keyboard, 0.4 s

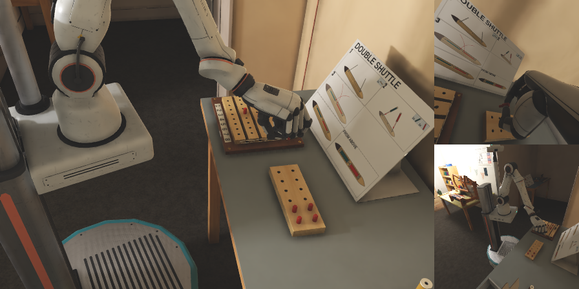R 208 712 844, 27 95 -15, 92 -30 -24, 0, tips 24 52 154, 27 79 156, 9 64 89, -14 61 79, -31 59 72. Camera 834, 1 66 76, 100 -2 0

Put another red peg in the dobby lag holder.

> a28 r2 w81 e3 j1
